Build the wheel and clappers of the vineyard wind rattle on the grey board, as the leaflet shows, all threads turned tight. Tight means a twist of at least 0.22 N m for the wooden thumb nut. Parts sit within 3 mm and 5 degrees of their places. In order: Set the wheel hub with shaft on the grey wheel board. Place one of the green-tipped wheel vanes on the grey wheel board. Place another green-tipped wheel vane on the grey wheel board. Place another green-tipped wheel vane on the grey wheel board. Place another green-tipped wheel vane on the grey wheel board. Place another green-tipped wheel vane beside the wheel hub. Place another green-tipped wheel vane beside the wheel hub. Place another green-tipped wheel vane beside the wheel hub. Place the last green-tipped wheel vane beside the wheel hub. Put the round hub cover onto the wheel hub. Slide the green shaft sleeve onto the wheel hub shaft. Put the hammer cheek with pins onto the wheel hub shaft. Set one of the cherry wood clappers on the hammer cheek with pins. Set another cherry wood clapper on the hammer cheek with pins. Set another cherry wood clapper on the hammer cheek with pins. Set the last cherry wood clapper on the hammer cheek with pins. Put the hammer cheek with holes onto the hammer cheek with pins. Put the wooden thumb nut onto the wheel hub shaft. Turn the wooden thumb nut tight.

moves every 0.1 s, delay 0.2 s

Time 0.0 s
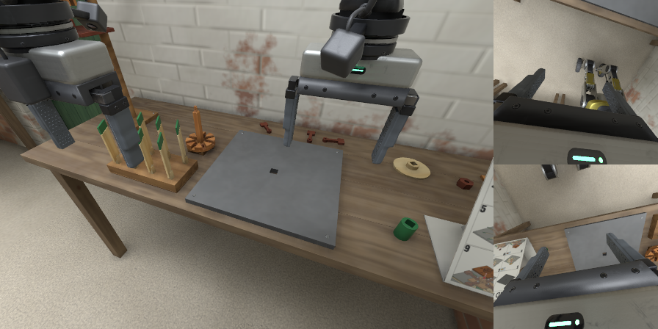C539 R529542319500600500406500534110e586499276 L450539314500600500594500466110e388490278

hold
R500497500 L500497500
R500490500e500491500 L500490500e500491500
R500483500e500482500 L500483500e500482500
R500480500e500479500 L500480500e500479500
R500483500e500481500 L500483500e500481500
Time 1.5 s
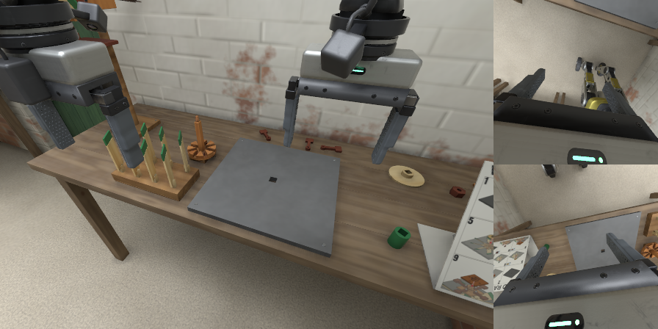C539 R529542319500600500406500534110e586499276 L450539314500600500594500466110e388490278

B500500528
R499500500 L499500500 B500500537
B500500545
R499500500 B500500553
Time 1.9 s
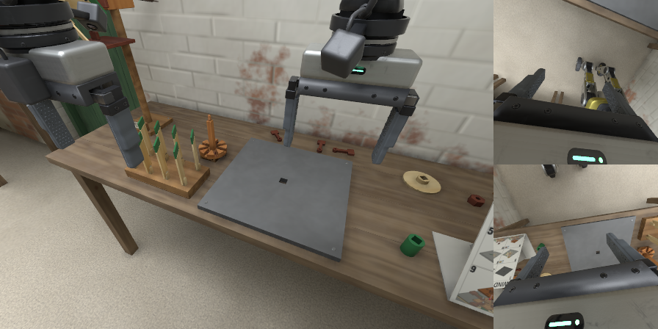C539 R529542319500600500406500534110e586499275 L450539314500600500594500466110e388490280

L499500499 B500500560
B500500566
R499500500 B500500571
B500500575
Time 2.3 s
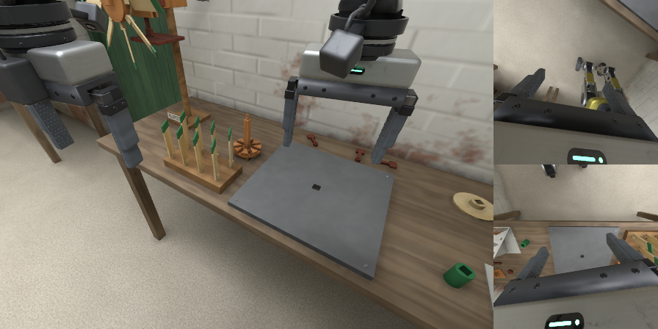C539 R528542319500600500406500534110e587499274 L450539314500600500594500466110e389490281

B500500578
B500500579
B500500578
B500500576
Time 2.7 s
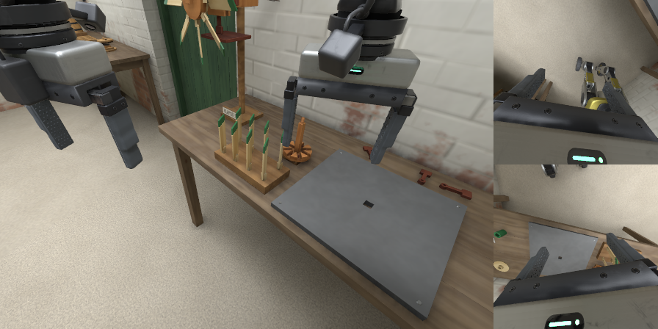C539 R528542319500600500406500534110e587499273 L450539314500600500594500466110e389490281

B500500574
B500500571
B500500566
B500500560
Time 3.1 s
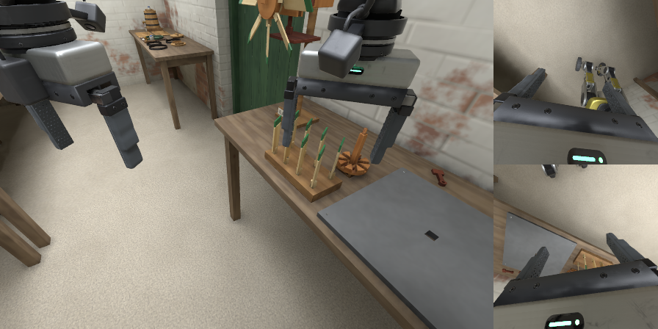C539 R528542319500600500406500534110e587499274 L450539314500600500594500466110e389490281

B500500553
B500500545
R501499500 B500500536
L501500501 B500500527
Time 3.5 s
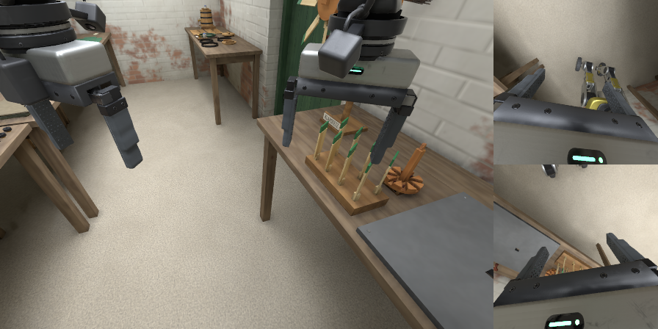C539 R528542319500600500406500534110e586499275 L450539314500600500594500466110e388490280

R501500500 B500500517
B500500508
B505500501
B514500499
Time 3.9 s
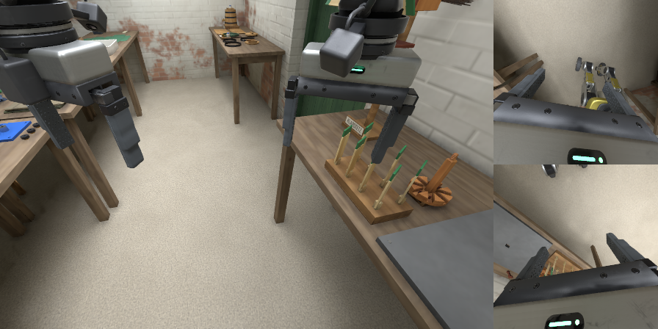C539 R529542319500600500406500534110e585499276 L450540314500600500594500466110e388490278

B526500500
B537500500
R501501502 B546500500
L501500501 B553500500
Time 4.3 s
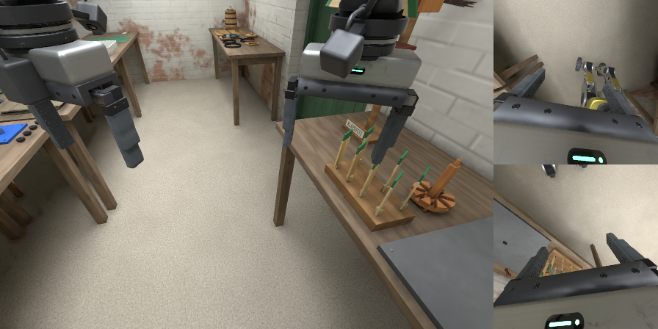C539 R529542319500600500406500534110e585499275 L450539314500600500594500466110e387490276

B559500500
B563500500
B564500500
B562500500
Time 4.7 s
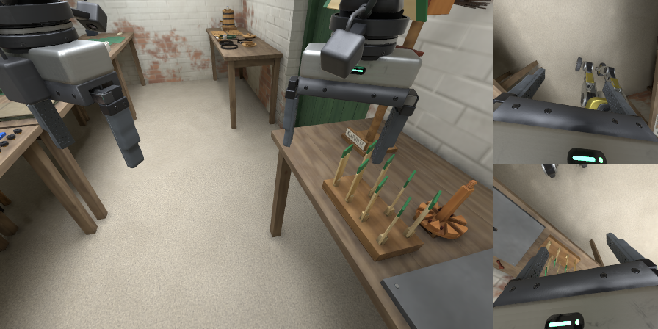C539 R529542319500600500406500534110e584499273 L450539314500600500594500466110e386490275

B559500499
B554500499
B547500500
B538500500
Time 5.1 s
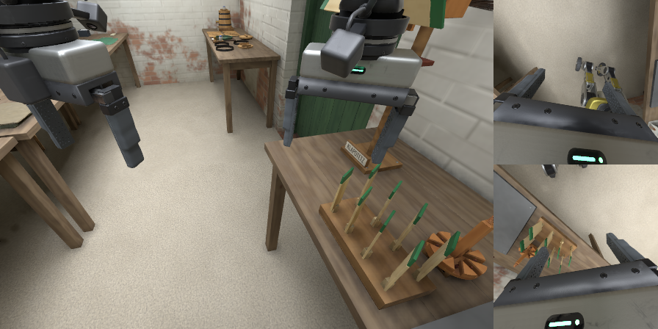C539 R529542319500600500406500534110e584499273 L450539314500600500594500466110e387490275

B528500500
B517500500
B506500499
B500500490
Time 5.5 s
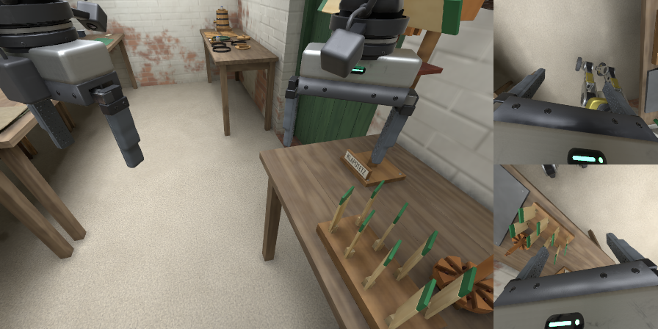C539 R529542319500600500406500534110e585499276 L450539314500600500594500466110e388490278

B499500475
R501500500 L501500500 B500500460
B501500447
R501500500 L501500501 B501500438
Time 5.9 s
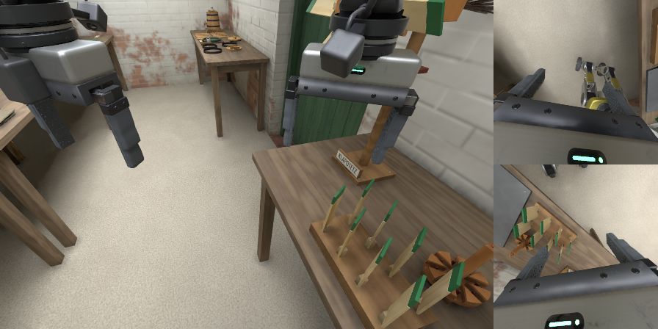C539 R529542319500600500406500534110e585499278 L450539314500600500594500466110e387490277

R501500499 B500500433
L501500500 B500500433
B500500437
B500500445
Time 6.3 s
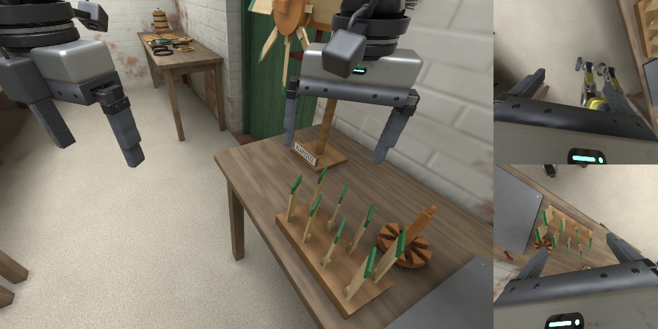C539 R529542319500600500406500534110e586499276 L450539314500600500594500466110e388489278

B500500456
L499500499 B500500470
B500500487
R498500500 L498500500
